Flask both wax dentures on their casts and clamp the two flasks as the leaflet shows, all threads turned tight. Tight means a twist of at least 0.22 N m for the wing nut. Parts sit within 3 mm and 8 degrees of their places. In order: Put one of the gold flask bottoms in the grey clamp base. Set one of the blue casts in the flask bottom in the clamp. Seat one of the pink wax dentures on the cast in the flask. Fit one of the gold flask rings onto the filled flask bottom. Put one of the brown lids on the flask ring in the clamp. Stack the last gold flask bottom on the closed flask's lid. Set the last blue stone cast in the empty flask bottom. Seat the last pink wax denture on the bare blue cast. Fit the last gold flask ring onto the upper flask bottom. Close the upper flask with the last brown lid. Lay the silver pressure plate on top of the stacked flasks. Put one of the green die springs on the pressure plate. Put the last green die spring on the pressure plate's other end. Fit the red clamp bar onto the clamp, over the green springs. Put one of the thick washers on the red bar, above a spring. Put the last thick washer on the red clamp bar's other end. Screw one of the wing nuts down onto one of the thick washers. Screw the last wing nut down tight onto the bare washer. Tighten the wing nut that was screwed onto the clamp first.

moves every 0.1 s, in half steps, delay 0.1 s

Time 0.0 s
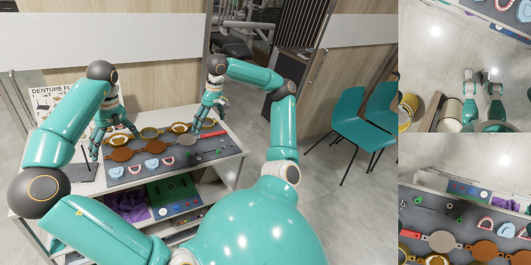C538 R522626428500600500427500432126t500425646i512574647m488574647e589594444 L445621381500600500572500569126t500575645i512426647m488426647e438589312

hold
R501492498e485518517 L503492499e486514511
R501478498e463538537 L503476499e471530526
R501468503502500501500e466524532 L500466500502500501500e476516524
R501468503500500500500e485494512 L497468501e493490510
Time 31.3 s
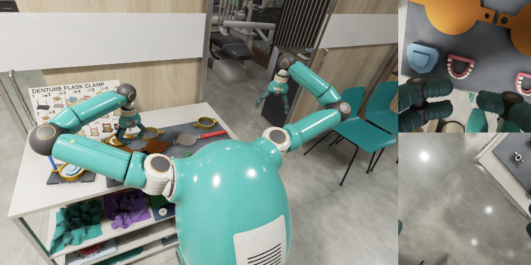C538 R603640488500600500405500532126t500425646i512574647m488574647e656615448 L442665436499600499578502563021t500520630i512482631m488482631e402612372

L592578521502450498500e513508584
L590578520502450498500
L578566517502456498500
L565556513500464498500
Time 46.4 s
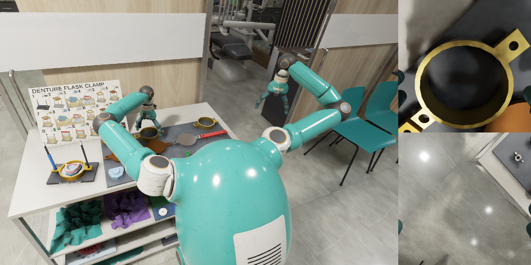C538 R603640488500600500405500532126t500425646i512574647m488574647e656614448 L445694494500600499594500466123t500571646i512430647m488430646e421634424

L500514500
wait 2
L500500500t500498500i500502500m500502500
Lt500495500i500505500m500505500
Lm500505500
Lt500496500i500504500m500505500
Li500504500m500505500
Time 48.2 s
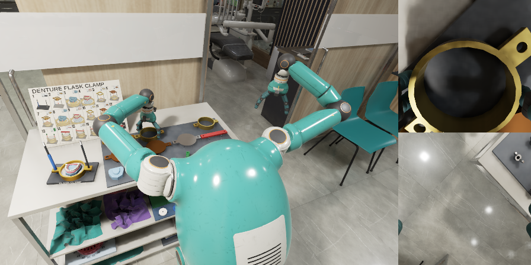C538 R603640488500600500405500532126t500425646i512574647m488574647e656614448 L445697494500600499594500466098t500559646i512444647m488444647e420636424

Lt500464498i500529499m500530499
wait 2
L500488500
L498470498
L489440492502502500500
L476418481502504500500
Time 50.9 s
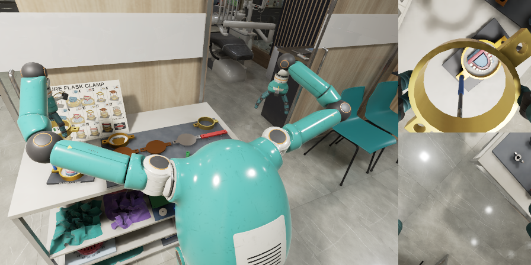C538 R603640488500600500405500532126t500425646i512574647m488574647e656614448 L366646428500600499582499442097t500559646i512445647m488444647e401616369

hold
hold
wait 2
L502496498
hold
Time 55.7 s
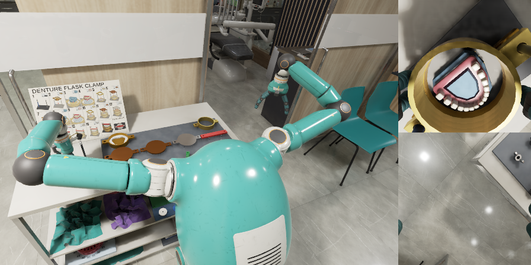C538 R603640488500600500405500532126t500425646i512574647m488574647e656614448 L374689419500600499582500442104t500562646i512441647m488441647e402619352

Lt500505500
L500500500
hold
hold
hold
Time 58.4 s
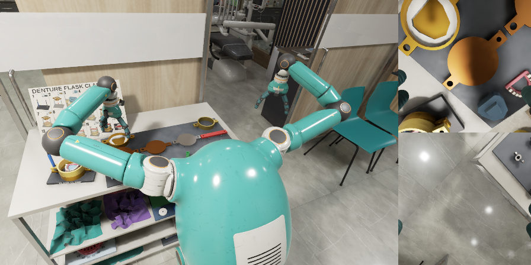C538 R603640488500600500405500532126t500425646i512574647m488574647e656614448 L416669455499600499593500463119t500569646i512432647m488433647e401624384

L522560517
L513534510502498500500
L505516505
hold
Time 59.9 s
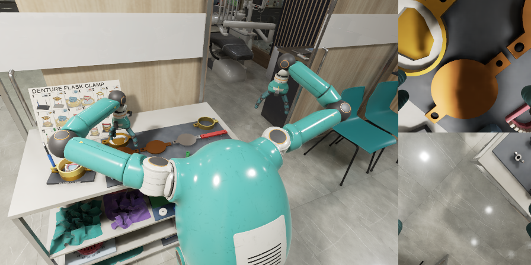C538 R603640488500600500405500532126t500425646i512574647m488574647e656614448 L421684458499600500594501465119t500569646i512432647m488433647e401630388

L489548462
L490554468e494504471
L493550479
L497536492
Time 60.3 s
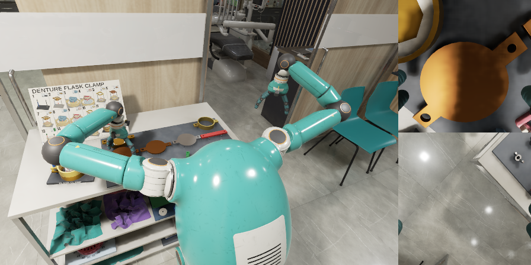C538 R603640488500600500405500532126t500425646i512574647m488574647e656615448 L419694452499600500594501466119t500569646i512432647m488433647e399631381

L498524498
L500512500
L500504500
hold
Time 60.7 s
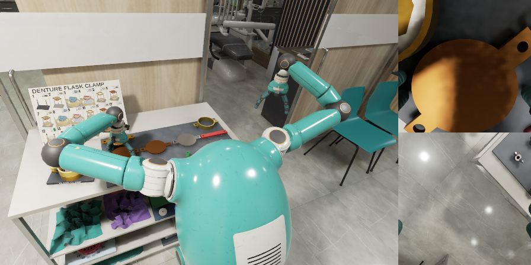C538 R603640488500600500405500532126t500425646i512574647m488574647e656615448 L419699451499600500594501466119t500569646i512432647m488433647e399632380

hold
Lt500496500i500504500m500504500
Lt500495500
Li500504500m500504500
Lt500497500i500504500m500504500
Li500504500m500504500
Lt500498500i500504500m500504500
Lt500497500i500504500m500504500
Lt500497500i500504500m500504500
Lt500497500i500504500m500499500
Li500502500m500503500
Lt500488501i500509501m500510501
Lt500479501i500516501m500518501
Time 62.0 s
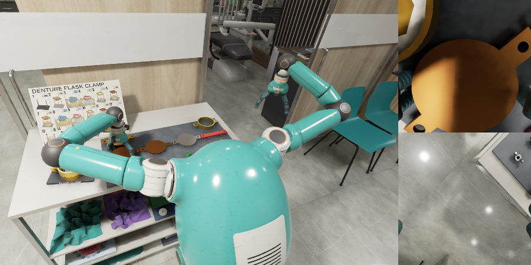C538 R603640488500600500405500532126t500425646i512574647m488574647e656615448 L419699451499600500594501466100t500559646i512443647m488443647e399632380

Lt500477501i500518501m500519501
Lt500475500i500520500m500520500
Lm500520500
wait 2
L500488500
L500472500
L498444500500500500500
L494418497
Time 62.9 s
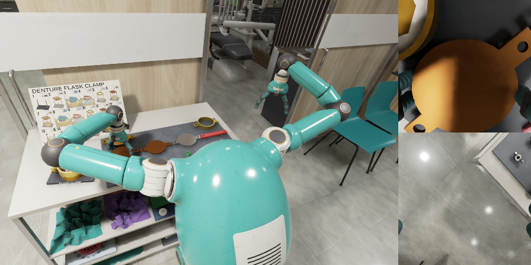C538 R603640488500600500405500532126t500425646i512574647m488574647e656615448 L419696451499600499594501466098t500559646i512444647m488444647e399632380

L487396494500502500500
L479386491500504500500
L473384488500504500500
L472386486500506500500e507462495
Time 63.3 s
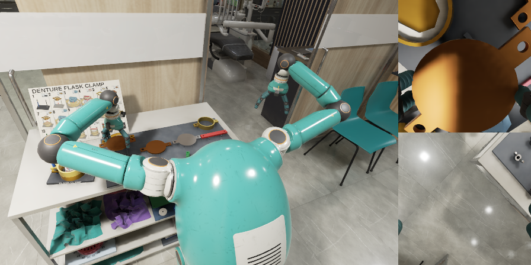C538 R603640488500600500405500532126t500425646i512574647m488574647e656615448 L416676450499600500593500464098t500559646i512444647m488444647e399625378

L458392480500508500500e506466489
L441404472500510500500e504474484
L423430461498514500500e503480476
L407454455498516500500
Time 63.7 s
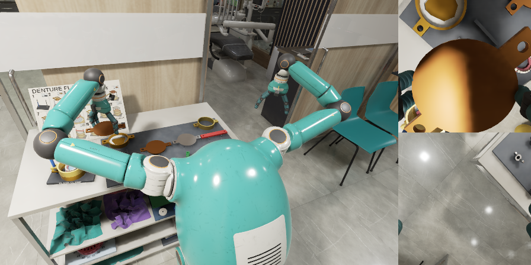C538 R603640488500600500405500532126t500425646i512574647m488574647e656614448 L406652445500600500591500459098t500559646i512444647m488444647e400618375

L398474450500518500500
L398488450500518502500
L411500456500516502500
L430508466500512502500
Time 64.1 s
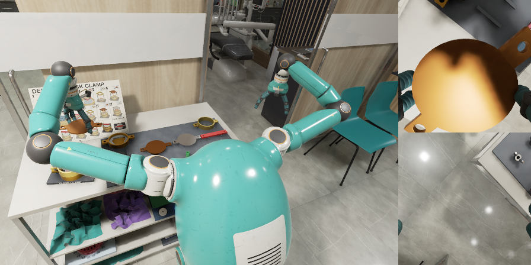C538 R603640488500600500405500532126t500425646i512574647m488574647e656614448 L385646434501600499585499447098t500559646i512444647m488444647e401617368

L456516480500508502500
L483518492
L498512498
L502502500
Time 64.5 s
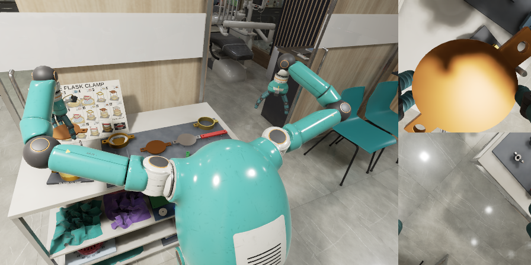C538 R603640488500600500405500532126t500425646i512574647m488574647e656614448 L374650429500600499581499442098t500559646i512444647m488444647e400617365

hold
hold
L500498488
L498498471
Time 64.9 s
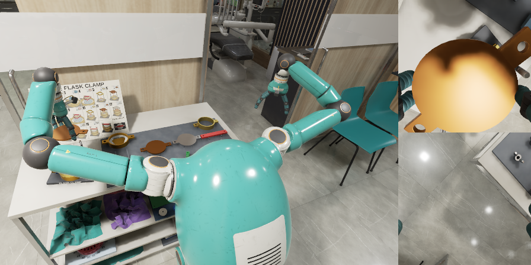C538 R603640488500600500405500532126t500425646i512574647m488574647e656614448 L374650429500600499581500442098t500559646i512444647m488444647e400617364

L498498457
L497500451
L497504465
L500506486500498500500
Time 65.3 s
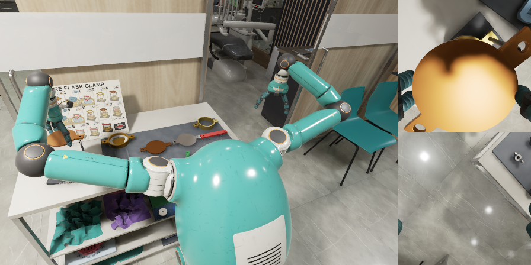C538 R603640488500600500405500532126t500425646i512574647m488574647e656614448 L374651420500600499581500442098t500559646i512444647m488444647e402616356

L500508498
L500508500
L502506500
L502504500
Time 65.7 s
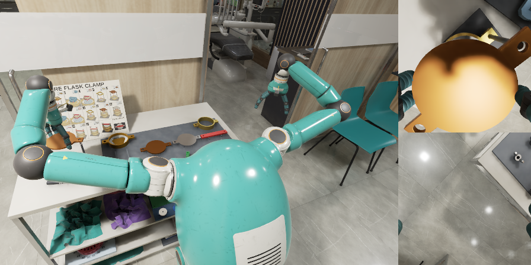C538 R603640488500600500405500532126t500425646i512574647m488574647e656614448 L373653419500600499582500442098t500559646i512444647m488444647e402616354

hold
hold
hold
L500510500
L500528500
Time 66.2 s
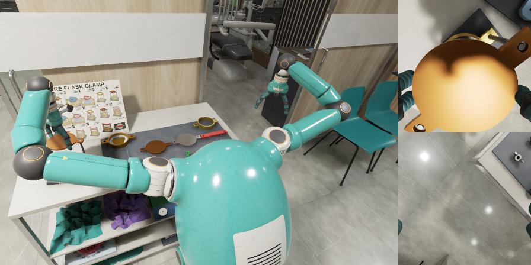C538 R603640488500600500405500532126t500425646i512574647m488574647e656614448 L374654419500600499582500442098t500559646i512444647m488444647e402616353

L500554498
L500574498
L502588500
L502588500
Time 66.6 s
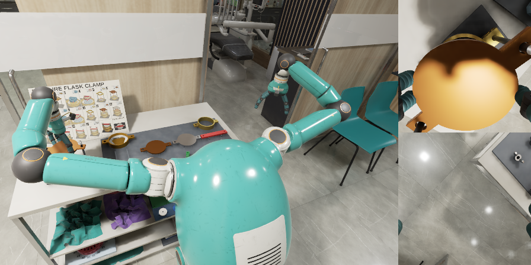C538 R603640488500600500405500532126t500425646i512574647m488574647e656614448 L373666419500600499582500442098t500559646i512444647m488444647e402616351

L500574500
L500556500
L502536498
L502518500
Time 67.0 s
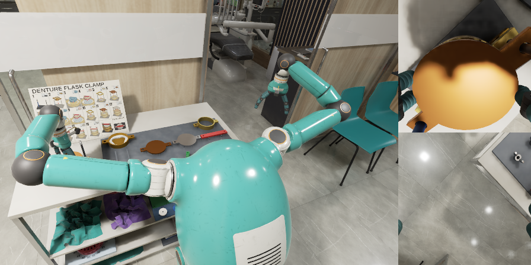C538 R603640488500600500405500532126t500425646i512574647m488574647e656614448 L373683419499600499582500442098t500559646i512444647m488444647e402618351

L500506500
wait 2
L500504500t500481501i500515501m500515501
Lt500494501i500505501m500505501
Lt500501500i500499500m500499500
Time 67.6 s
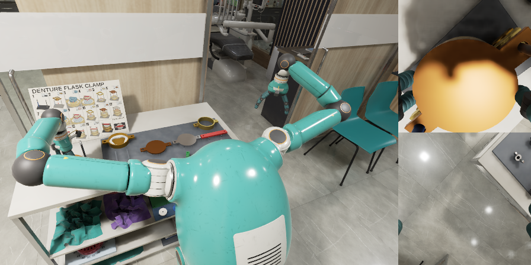C538 R603640488500600500405500532126t500425646i512574647m488574647e656614448 L374686419499600499582500442098t500559646i512444647m488444646e402618351

Lt500502500i500498500m500498500
Lt500503500i500497500m500497500
Lt500503500i500496500m500496500
Lt500506500i500493500m500493500
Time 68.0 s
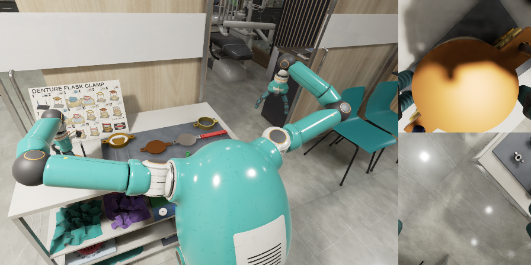C538 R603640488500600500405500532126t500425646i512574647m488574647e656614448 L374686419499600499582500442105t500563646i512441647m488441646e402619351

hold
Lt500502500
hold
hold
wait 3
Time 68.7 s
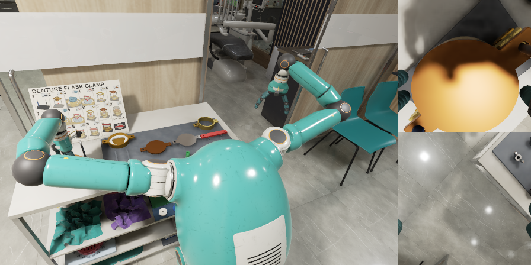C538 R603640488500600500405500532126t500425646i512574647m488574647e656614448 L374686419499600499582500442116t500567646i512434647m488434646e402619351

L500486500t500504500i500496500m500496500
L500468500
L500440500i500497500m500497500
L500414500
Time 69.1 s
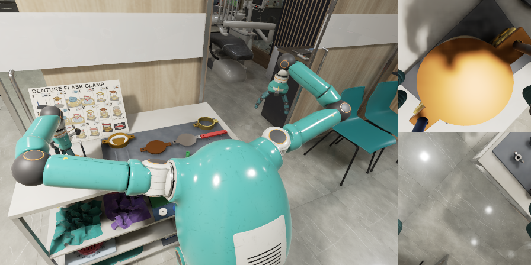C538 R603640488500600500405500532126t500425646i512574647m488574647e656614448 L374681419499600499582500442123t500571645i512431647m488431646e402618351

L500392500
L502382502
L508382515
L519396535500496500500e492494555
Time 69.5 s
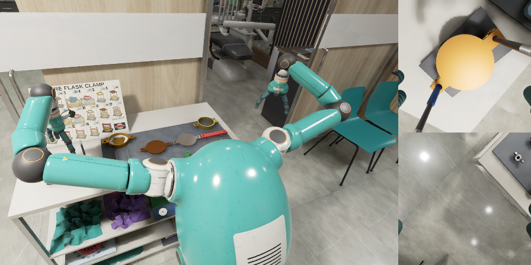C538 R603640488500600500405500532126t500425646i512574647m488574647e656614448 L374657419499600500582500442124t500571645i512430647m488430646e402616352

L537438570498492500500
L553476598498490500500
L561504611498488500500
L562514611500486500500e506508592
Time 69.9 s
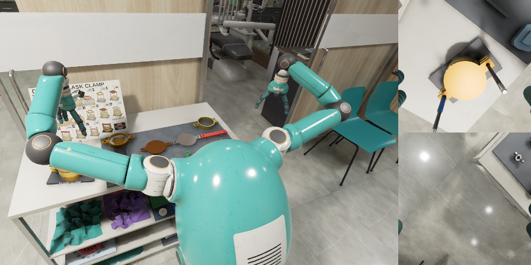C538 R603640488500600500405500532126t500425646i512574647m488574647e656614448 L383646436500600499585499448124t500571645i512430647m488430646e401616368

L560530605502486500500e511500584
L557548599502488500500
L552566592500490500500
L547580585500490500500
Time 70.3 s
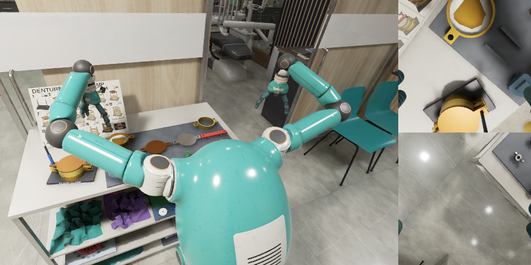C538 R603640488500600500405500532126t500425646i512574647m488574647e656614448 L396654459500600499590500456124t500571645i512430647m488430646e403618387

L545586581502492500500
L544586577502492500500
L539578570502492500500
L534566559502492500500
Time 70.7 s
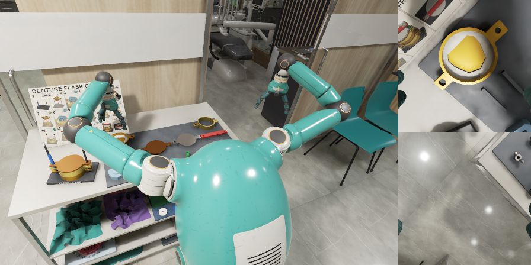C538 R603640488500600500405500532126t500425646i512574647m488574647e656614448 L406673477500600499593500463124t500571645i512430647m488430646e406626402

L525546542
L515530526500498500500
L507512511
hold
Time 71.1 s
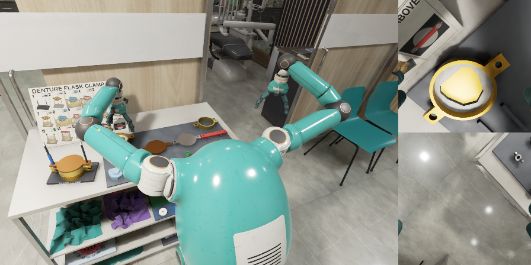C538 R603640488500600500405500532126t500425646i512574647m488574647e656614448 L410682485500600499594500466124t500571645i512430647m488430646e411631411

L500498500502500500500
L498500500
hold
L497508494
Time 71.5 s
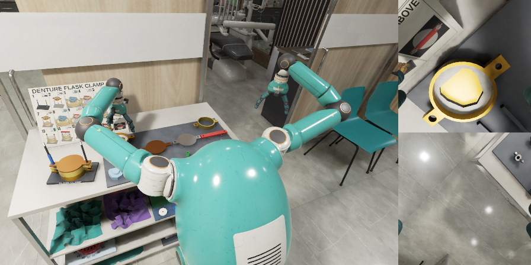C538 R603640488500600500405500532126t500425646i512574647m488574647e656614448 L410682485500600499594500466124t500571645i512430647m488430646e411631411

L494516483
L488530468
L483544459
L486552468
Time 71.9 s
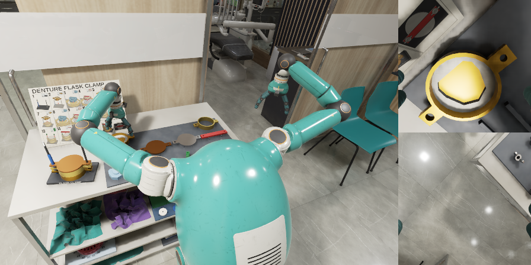C538 R603640488500600500405500532126t500425646i512574647m488574647e656614448 L408687480499600500594500466124t500571645i512430647m488430646e408633407

L492552483
L497540494
L500526498
L502512500
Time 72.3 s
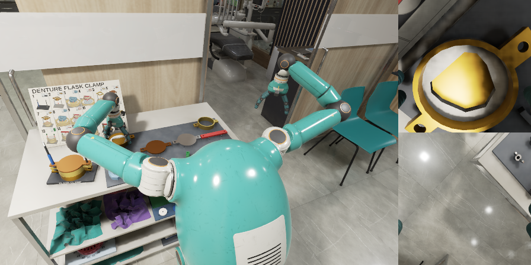C538 R603640488500600500405500532126t500425646i512574647m488574647e656614448 L407697476499600499594500466124t500571645i512430647m488430646e405637402

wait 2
Lt500495500i500504500m500505500
Lt500494500i500505500m500506500
Li500505500m500505500
Lt500497500i500505500m500505500
Li500505500m500505500
Lt500498500i500504500m500505500
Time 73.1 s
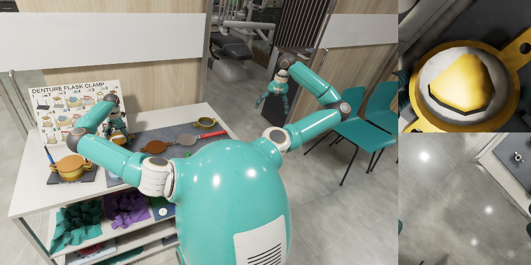C538 R603640488500600500405500532126t500425646i512574647m488574647e656614448 L407698476499600499594500466109t500564646i512438647m488439646e405638402

Lt500497500i500504500m500505500
Lt500497500i500505500m500506500
Lt500497500i500505500m500506500
Li500505500m500500501
L500500500t500494501i500504501m500506501
Lt500480501i500514501m500516501
Lt500467500i500524501m500527500
Lt500465499i500527500m500528499
Lt500464498i500528499m500530499
Lm500530498
